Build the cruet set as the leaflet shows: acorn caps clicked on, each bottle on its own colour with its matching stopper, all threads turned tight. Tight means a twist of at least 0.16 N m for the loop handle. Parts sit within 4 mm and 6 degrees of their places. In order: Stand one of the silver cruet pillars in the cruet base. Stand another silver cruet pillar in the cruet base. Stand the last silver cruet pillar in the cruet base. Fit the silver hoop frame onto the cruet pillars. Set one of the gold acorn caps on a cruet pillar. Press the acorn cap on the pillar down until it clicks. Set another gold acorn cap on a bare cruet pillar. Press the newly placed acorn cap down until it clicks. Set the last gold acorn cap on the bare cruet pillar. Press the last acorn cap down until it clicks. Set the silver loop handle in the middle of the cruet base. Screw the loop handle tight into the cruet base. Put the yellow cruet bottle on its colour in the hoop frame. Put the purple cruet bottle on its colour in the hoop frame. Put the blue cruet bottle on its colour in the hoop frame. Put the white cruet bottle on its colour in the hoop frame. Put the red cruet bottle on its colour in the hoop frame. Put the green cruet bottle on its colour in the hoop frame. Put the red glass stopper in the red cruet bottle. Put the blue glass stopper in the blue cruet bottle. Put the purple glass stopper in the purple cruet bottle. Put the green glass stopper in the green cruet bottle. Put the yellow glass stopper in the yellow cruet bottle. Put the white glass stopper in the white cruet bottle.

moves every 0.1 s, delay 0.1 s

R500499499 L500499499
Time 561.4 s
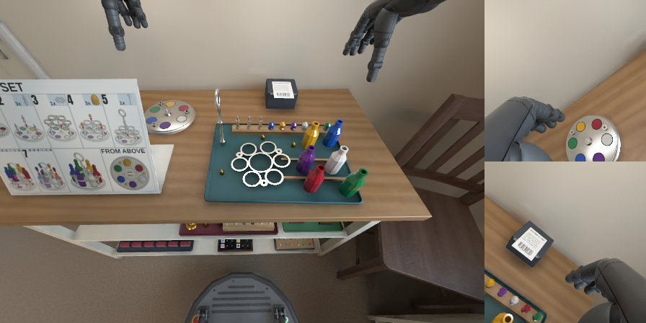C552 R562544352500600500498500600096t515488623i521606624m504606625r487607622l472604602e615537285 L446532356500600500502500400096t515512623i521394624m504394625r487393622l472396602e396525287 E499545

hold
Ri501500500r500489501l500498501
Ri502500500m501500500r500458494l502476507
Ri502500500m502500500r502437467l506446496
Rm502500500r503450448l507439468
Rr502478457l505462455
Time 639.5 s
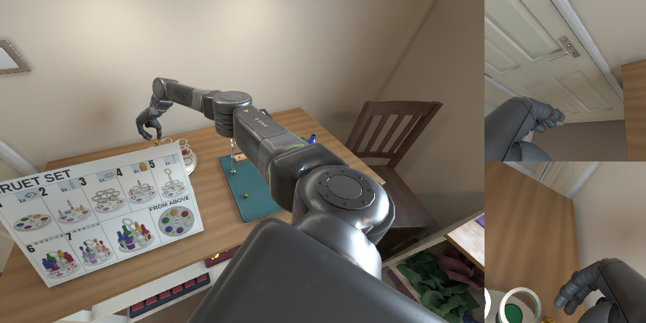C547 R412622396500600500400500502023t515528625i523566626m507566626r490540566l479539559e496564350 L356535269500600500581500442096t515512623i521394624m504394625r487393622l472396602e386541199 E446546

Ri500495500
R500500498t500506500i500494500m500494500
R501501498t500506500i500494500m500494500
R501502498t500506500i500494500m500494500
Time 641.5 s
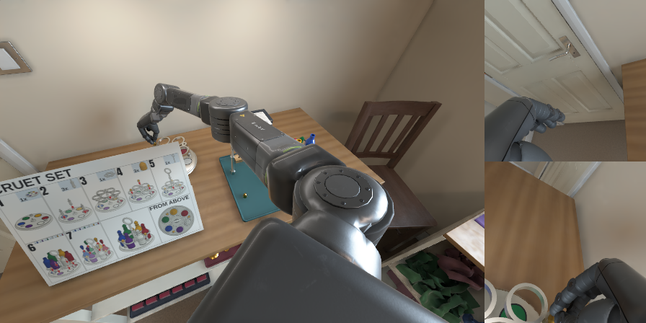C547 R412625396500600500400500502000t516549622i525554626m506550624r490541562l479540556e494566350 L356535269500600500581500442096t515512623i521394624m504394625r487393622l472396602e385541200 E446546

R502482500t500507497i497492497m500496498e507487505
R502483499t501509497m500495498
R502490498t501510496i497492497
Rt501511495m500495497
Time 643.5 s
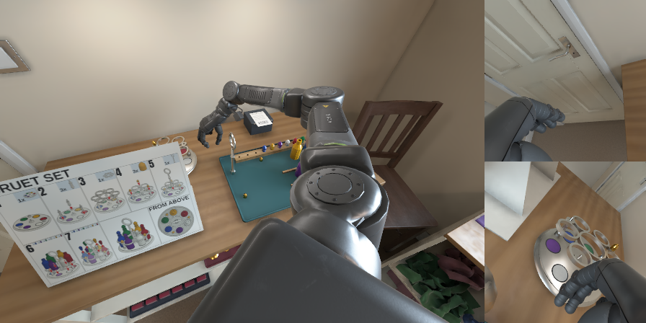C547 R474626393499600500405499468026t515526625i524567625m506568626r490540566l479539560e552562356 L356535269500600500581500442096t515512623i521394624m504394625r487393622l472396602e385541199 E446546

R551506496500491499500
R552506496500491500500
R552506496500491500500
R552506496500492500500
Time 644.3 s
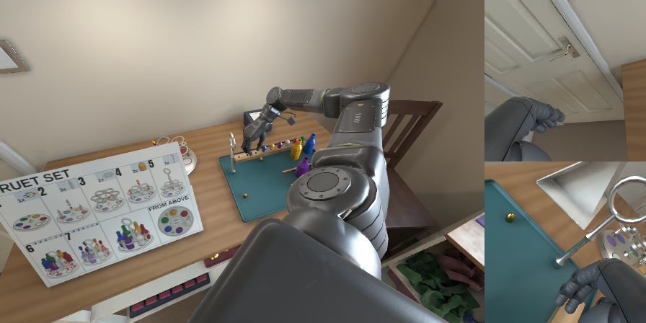C547 R520634391500600501416500446026t515526625i524567625m506568626r490540566l479539560e574554347 L356535269500600500581500442096t515512623i521394624m504394625r487393622l472396602e385541199 E446546

R520508498
R507503499
hold
hold
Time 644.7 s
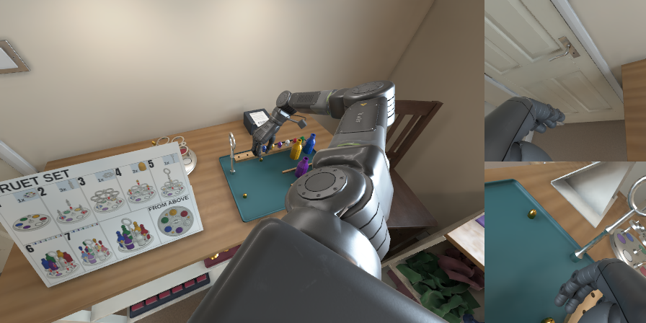C547 R525636391499600500416499445026t515526625i524567625m506568626r490540566l479539560e574554346 L356535269500600500581500442096t515512623i521394624m504394625r487393622l472396602e385541199 E446546

hold
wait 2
R499498499
hold
hold
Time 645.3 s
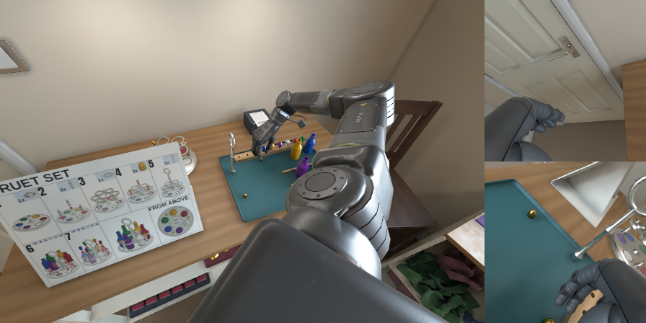C547 R525636391500600500416500445026t515526625i524567625m506568626r490540566l479539560e574554346 L356535269500600500581500442096t515512623i521394624m504394625r487393622l472396602e385541199 E446546

hold
R499507499501499500500
R499515499
R500518499
R500515499
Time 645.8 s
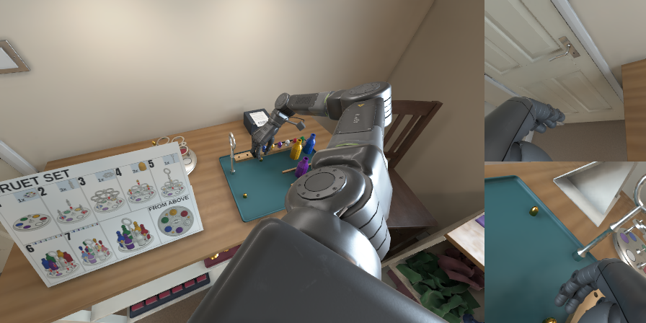C547 R524640391500600501417500445026t515526625i524567625m506568626r490540566l479539560e573556347 L356535269500600500581500442096t515512623i521394624m504394625r487393622l472396602e385541199 E446546

R499509498
R500502499
hold
hold
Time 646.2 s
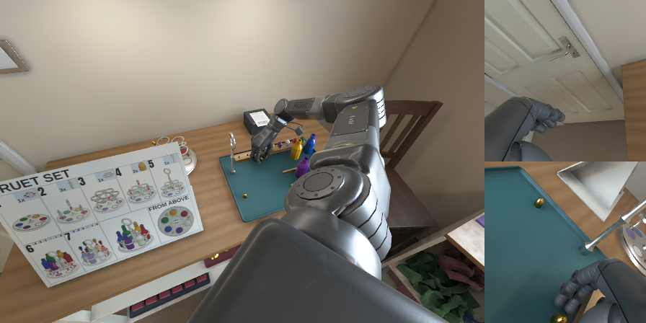C547 R524644391500600501417500445026t515526625i524567625m506568626r490540566l479539560e572557348 L356535269500600500581500442096t515512623i521394624m504394625r487393622l472396602e385541199 E446546

Rt500504500i500497500m500497500
Rt500506500i500495500m500494500
Rt500506500i500495500
Rt500506500i500495500m500494500
Rt500506500i500495500m500494500
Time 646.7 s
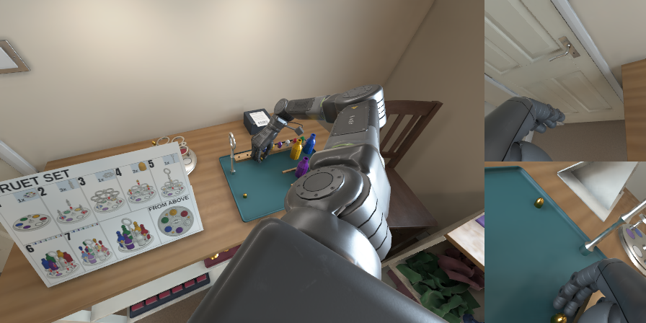C547 R524644391500600501417500444015t515532625i524562625m506562626r490540566l479539560e572557348 L356535269500600500581500442096t515512623i521394624m504394625r487393622l472396602e385541199 E446546

Rt500506500i500495500m500494500
Rt500501500i500495500m500499500
Ri500494500m500500499
Rt500507498i499498499m500496498
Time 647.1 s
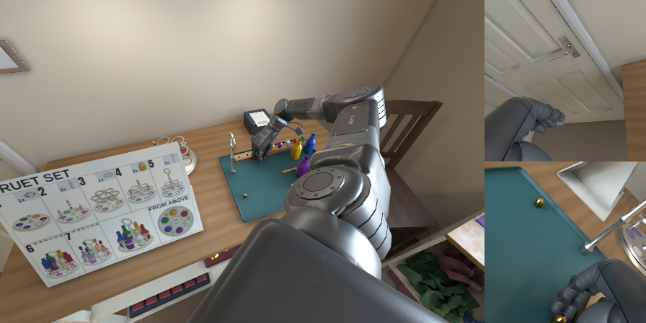C547 R524644391500600501417500445009t515534625i524557626m506559626r490540566l479539560e572557348 L356535269500600500581500442096t515512623i521394624m504394625r487393622l472396602e385541199 E446546

Rt501512497i499498499m500494498r500501498l500500498
Rt501513496m500494498r500500497l500500497
R500497499i499497499
R498494499t501510497i499496498r500500497l501500497
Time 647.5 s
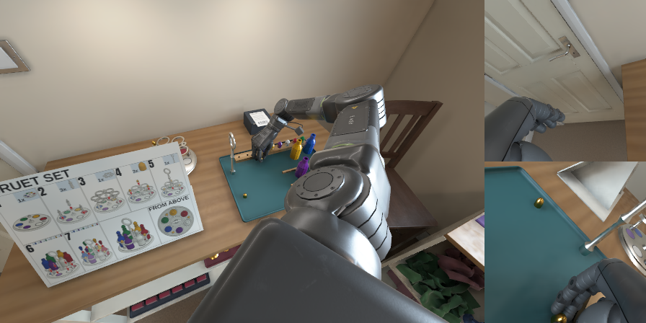C547 R524644391500600501417500445006t515536625i524557626m506559626r490540565l479539558e572557348 L356535269500600500581500442096t515512623i521394624m504394625r487393622l472396602e385541199 E446546

R489485500m499493497r500500497
R477478501
R463478503500501500500t500510497r499500497l500500498
R453484504499502500500e480506511
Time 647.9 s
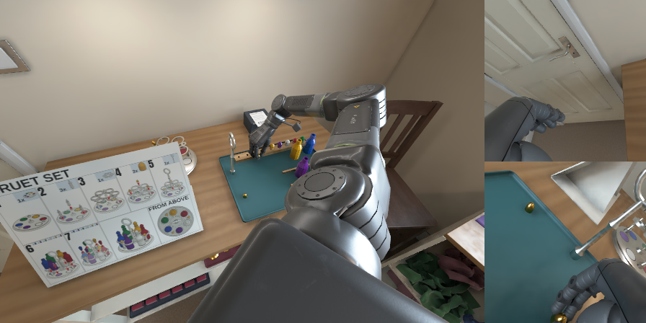C547 R518638391500600501417500445006t516537625i524557625m506558626r491540561l480539555e570557348 L356535269500600500581500442096t515512623i521394624m504394625r487393622l472396602e385541199 E446546

R448487505500502500500r500500497l500500498
R447487506501502500500
R449489504500503500500r500501498l500501498
R448488504500503500500t499511497
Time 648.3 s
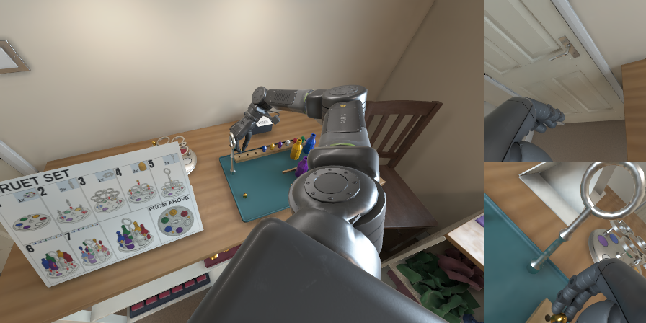C547 R496633394500600500415500447006t516537625i524557625m506558626r491540558l479539553e559560353 L356535269500600500581500442096t515512623i521394624m504394625r487393622l472396602e385541199 E446546

R448487504500503500500t499511496l500501499
R449487503500502500500r500501499l500501499
R449487500501502500500i499495498
R449487496501503500500t500512496r500501499l500501499
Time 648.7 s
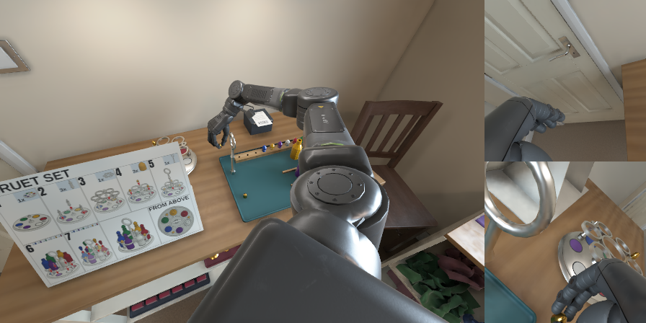C547 R474628395500600500413500450006t515537625i524557625m506558626r490541557l478541551e544563357 L356535269500600500581500442096t515512623i521394624m504394625r487393622l472396602e385541199 E446546

R450487490501503501500r499502499
R452487485500503501500i499496499m500493497l500501500e471497503
R454487477500502500500e475493502
R457487472501503500500
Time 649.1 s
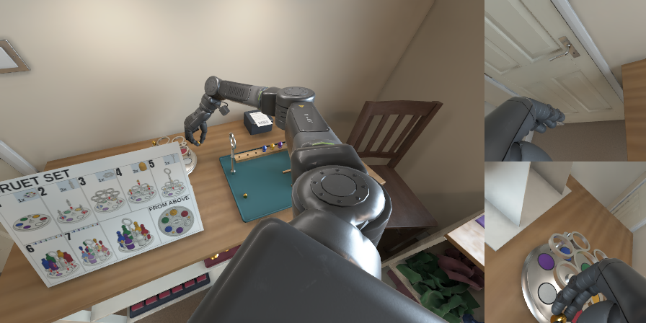C547 R456624392500600500411500454005t515537624i524556625m506558626r490543556l478542551e534563358 L356535269500600500581500442096t515512623i521394624m504394625r487393622l472396602e385541199 E446546

R460488466
R463488463500502501500t500512496
R464490462
R466495464500502500500
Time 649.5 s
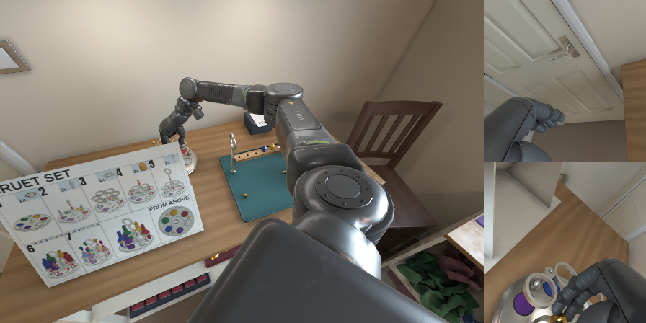C547 R438619379500600500410500457005t515537624i524556625m506558626r490543556l478542551e527561358 L356535269500600500581500442096t515512623i521394624m504394625r487393622l472396602e385541199 E446546

R475507472500501500500e482501499
R486517483
R495514493
hold
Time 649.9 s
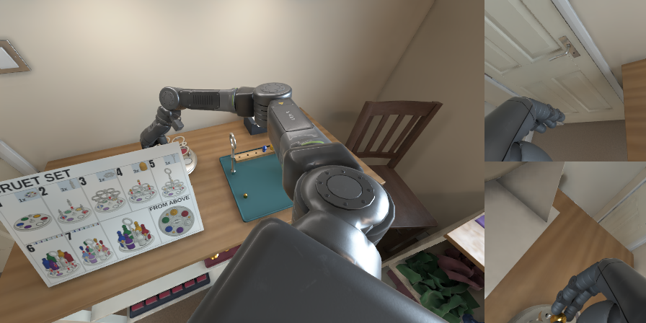C547 R427623367500600500409500458005t515537624i524556625m506558626r490543556l478542551e521563358 L356535269500600500581500442096t515512623i521394624m504394625r487393622l472396602e386541199 E446546

hold
hold
R500499499
hold
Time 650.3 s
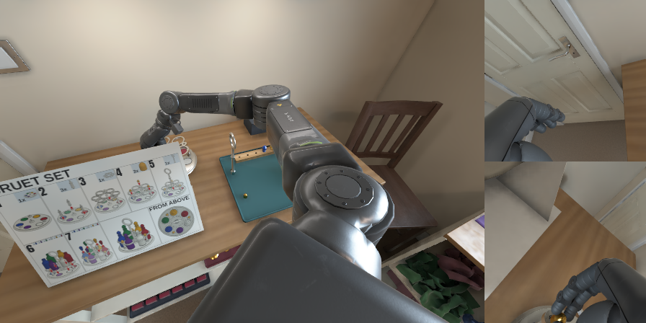C547 R427623367500600500409500458005t515537624i524556625m506558626r490543556l478542551e521563358 L356535269500600500581500442096t515512623i521394624m504394625r487393622l472396602e385541199 E446546

R504494503499502501500
R512485511497506502500
R520483520495510503500
R526489526493513503500
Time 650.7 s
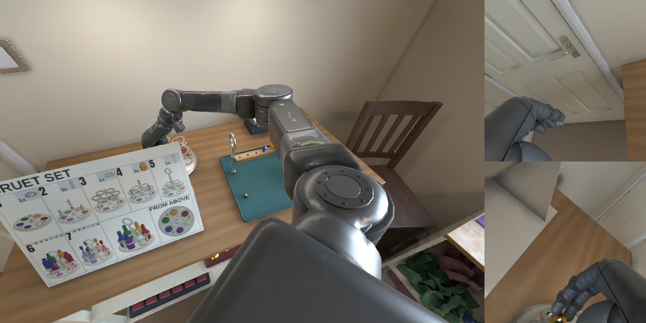C547 R430620370498600497407497463005t515537624i524556625m506558626r490543556l478542551e526562358 L356535269500600500581500442096t515512623i521394624m504394625r487393622l472396602e386541199 E446546

R528496527491515503500
R526499526491516504500
R524499525491516504500e521500499
R523498523491516504500
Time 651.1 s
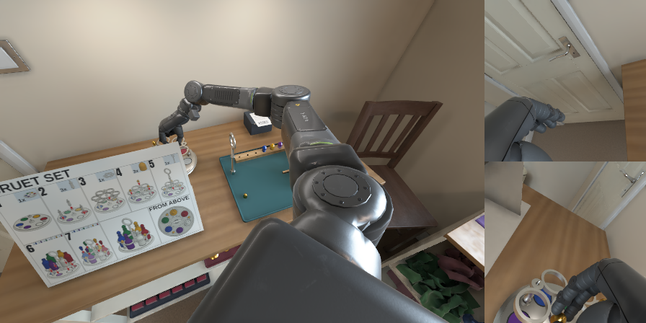C547 R440619382491599486402489485005t515537624i524556625m506558626r490543556l478542551e536563358 L356535269500600500581500442096t515512623i521394624m504394625r487393622l472396602e385541199 E446546

R523498523492516504500
R524499523492516504500
R523501523491516504500
R523506523491516504500
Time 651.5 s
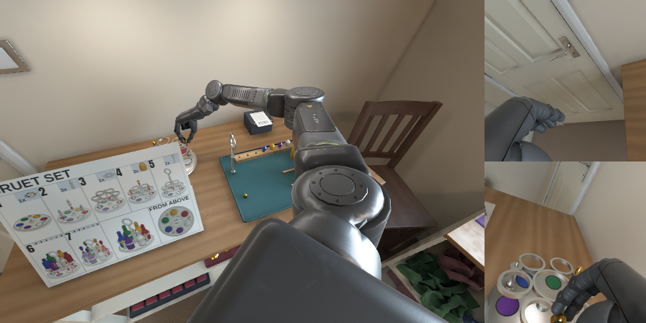C547 R449618391482596478402483508005t515537624i524556625m506558626r490543556l478542551e543563357 L356535269500600500581500442096t515512623i521394624m504394625r487393622l472396602e385541199 E446546

R517516519492515504500
R507529511492515504500
R499535503493513503500
R494532498496508502500
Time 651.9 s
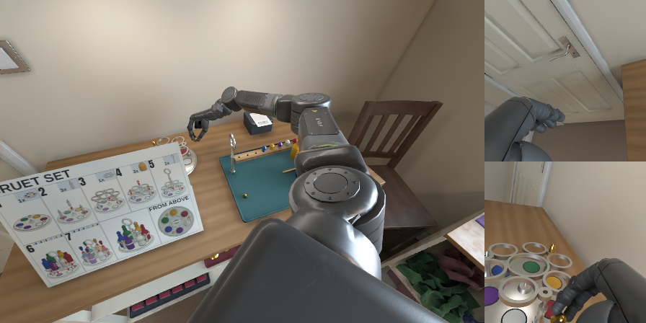C547 R455626399470591471407480532005t515537624i524556625m506558626r490543556l478542551e546567356 L356535269500600500581500442096t515512623i521394624m504394625r487393622l472396602e385541199 E446546

R494522497498504501500
R497509497
hold
hold
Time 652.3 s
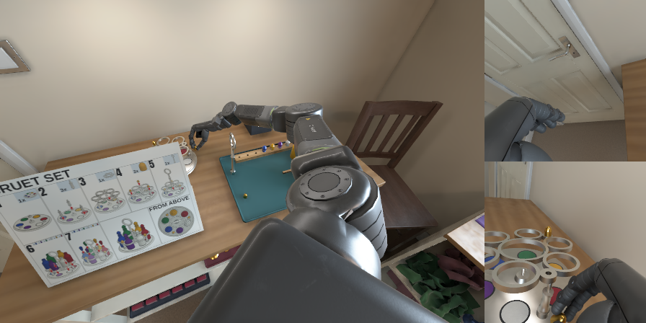C547 R453636398466589469411480540005t515537624i524556625m506558626r490543556l478542551e544573355 L356535269500600500581500442096t515512623i521394624m504394625r487393622l472396602e385541199 E446546

hold
hold
hold
R498499498
R496499497
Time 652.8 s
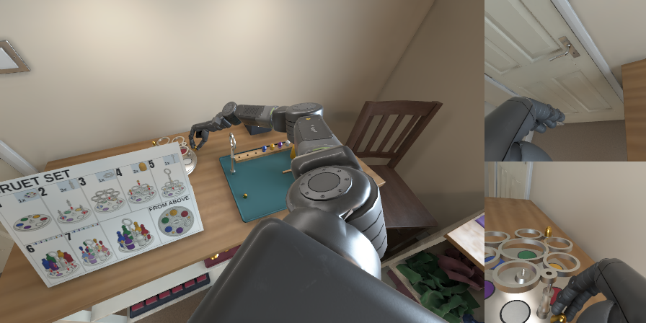C547 R452636398466589469411480540005t515537624i524556625m506558626r490543556l478542551e544573355 L356535269500600500581500442096t515512623i521394624m504394625r487393622l472396602e385541199 E446546

R495498496
R496498496
R496498497
R497498498
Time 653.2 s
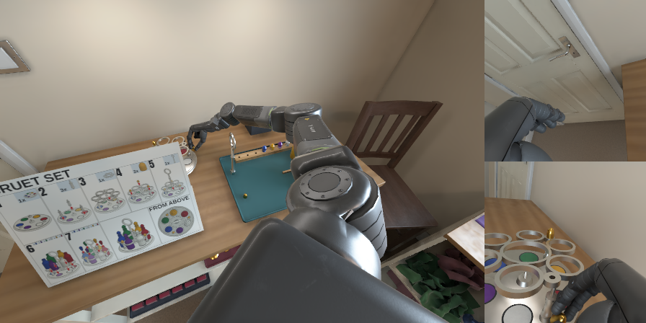C547 R451636397466589469411480540005t515537624i524556625m506558626r490543556l478542551e543573355 L356535269500600500581500442096t515512623i521394624m504394625r487393622l472396602e385541199 E446546

R497498498
R497498498
R498498498
hold
